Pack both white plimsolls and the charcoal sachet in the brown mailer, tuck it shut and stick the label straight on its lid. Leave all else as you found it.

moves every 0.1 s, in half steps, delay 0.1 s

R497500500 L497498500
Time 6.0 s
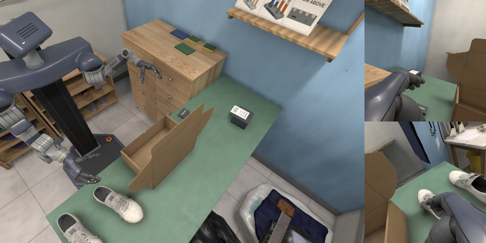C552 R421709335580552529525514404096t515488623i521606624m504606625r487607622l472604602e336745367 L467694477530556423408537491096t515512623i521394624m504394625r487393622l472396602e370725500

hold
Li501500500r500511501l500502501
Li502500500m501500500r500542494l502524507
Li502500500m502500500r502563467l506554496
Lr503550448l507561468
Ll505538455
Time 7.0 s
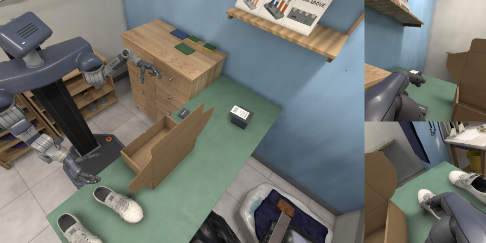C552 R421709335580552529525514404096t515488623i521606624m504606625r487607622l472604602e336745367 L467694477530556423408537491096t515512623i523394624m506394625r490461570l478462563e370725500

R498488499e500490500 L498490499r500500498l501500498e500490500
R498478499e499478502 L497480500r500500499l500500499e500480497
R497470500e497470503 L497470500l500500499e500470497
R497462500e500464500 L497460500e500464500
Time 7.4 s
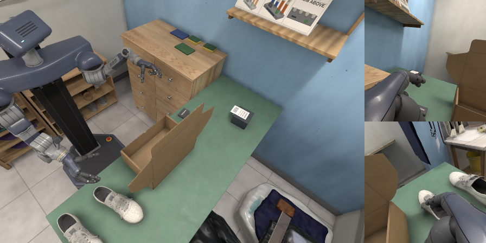C552 R421706335581552529525514404096t515488623i521606624m504606625r487607622l472604602e336743367 L467692477530556423407537491096t515512623i523394624m506394625r490460567l479461561e370722500

R497454500e504458495 L497452500e502456504
R497446500e512456492 L497446500e501450508
R497452500e508458496 L498452499e500454506
R499458502e500460500 L498458499e500460500
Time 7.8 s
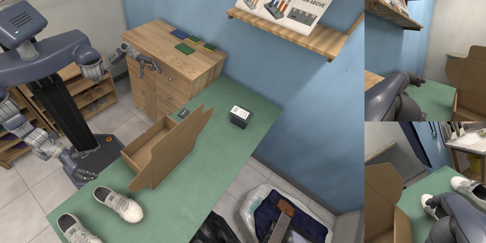C552 R421696335580552529525514404096t515488623i521606624m504606625r487607622l472604602e337734366 L467681477530556423407537491096t515512623i523394624m506394625r490460566l479461560e370713501

R500460500e497460500 L497458500e500462497
R498458499e499458502 L497458500e501460498
R496458499e500458500 L497458500e500458500
R497460500e497460500 L497460500e498460499
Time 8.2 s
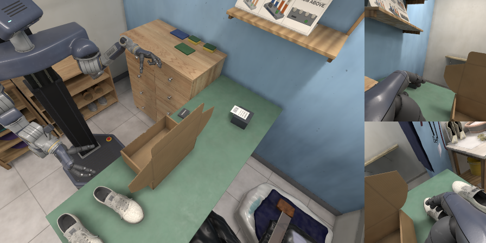C552 R421687335580552529525514404096t515488623i521606624m504606625r487607622l472604602e338724366 L467672477530556423408537491096t515512623i523394624m506394625r490460566l479461560e370704501

R497458500e499460502 L497458500e500460500
R498456499e502458501 L497456500e500458500
R498456499e501458498 L497454500e500458500
R497460500e497460500 L498458499e500460500
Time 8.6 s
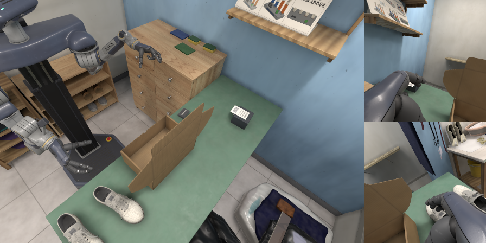C552 R421676335580552529525514404096t515488623i521606624m504606625r487607622l472604602e338713366 L467662477530556423407537491096t515512623i523394624m506394625r490460566l479461560e370692501

R497460500e499460502 L498460499e500460500
R497458500e500460500 L497458500e498460499
R497458500e500460500 L497458500e498460499
R497460500e499460502 L497460500e500462497
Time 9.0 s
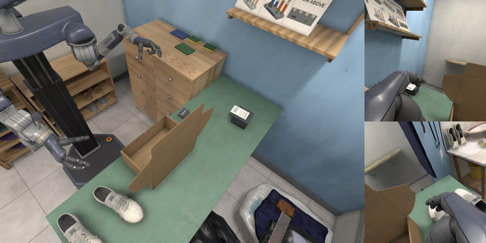C552 R421668335580552529525514404096t515488623i521606624m504606625r487607622l472604602e338706366 L468654477530556423408537491096t515512623i523394624m506394625r490460566l479461560e370685501

R497460500e499460502 L497460500e500460497
R498458499e500460500 L497456500e500458500
R498458499e500460500 L497458500e500458500
R497458500e500460500 L497458497e500460500
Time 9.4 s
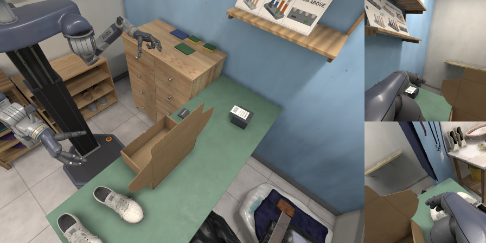C552 R421659335580552529525514404096t515488623i521606624m504606625r487607622l472604602e338697366 L468645477530556423407537491096t515512623i523394624m506394625r490460566l479461560e370676501

R497462500e496462502 L496462499e500462497
R497470500e488464508 L497468500e499466492
R497480500e486472507 L497480500e499476492
R497490500e493486502 L497490500
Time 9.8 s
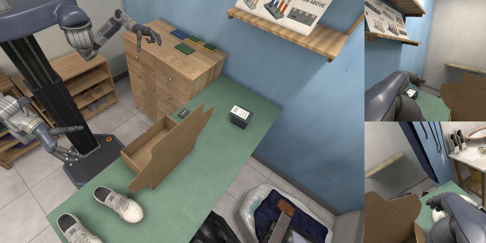C552 R421651335580552529525514404096t515488623i521606624m504606625r487607622l472604602e337688367 L467637477530556423407537491096t515512623i523394624m506394625r490460566l479461560e370668501

Re500498500
hold
hold
hold
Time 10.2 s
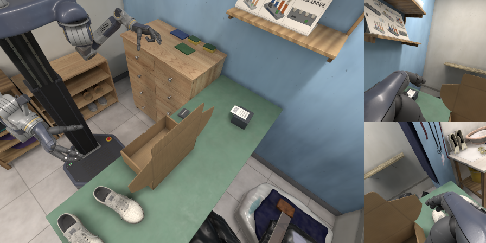C552 R421651335580552529525514404096t515488623i521606624m504606625r487607622l472604602e336687367 L467636477530556423408537491096t515512623i523394624m506394625r490460566l479461560e370667500

B500501500
B502508501
B504519502
B507531503
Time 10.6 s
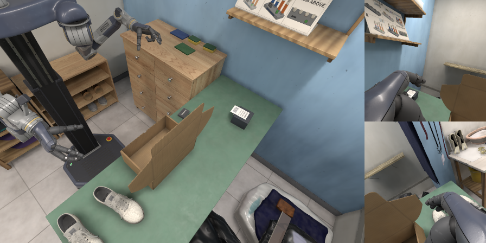C552 R421650335581551529526514404096t515488623i521606624m504606625r487607622l472604602e337687368 L468635477530556423408537491096t515512623i523394624m506394625r490460566l479461560e371667501

B509541504
B511549505
R505500504 B512554506
B512556506
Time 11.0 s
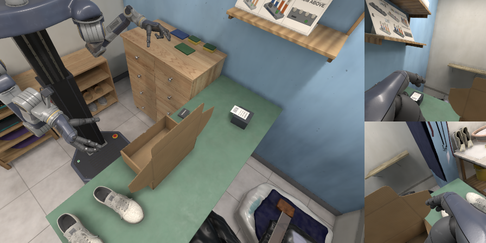C552 R437650347580552530527514405096t515488623i521606624m504606625r487607622l472604602e352687378 L482636489531556423408537489096t515512623i523394624m506394625r490460566l479461560e384667511

B511555506
B511552505
B510546505
B508537504
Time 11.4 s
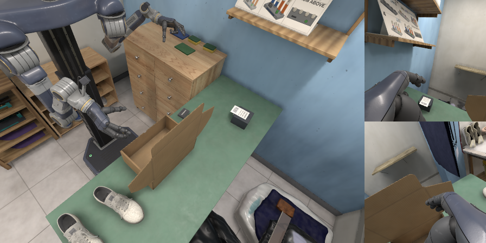C552 R459650363579552532528514405096t515488623i521606624m504606625r487607622l472604602e373687392 L502636506532556423408537488096t515512623i523394624m506394625r490460566l479461560e403667526

B506527503
B504516502
hold
hold
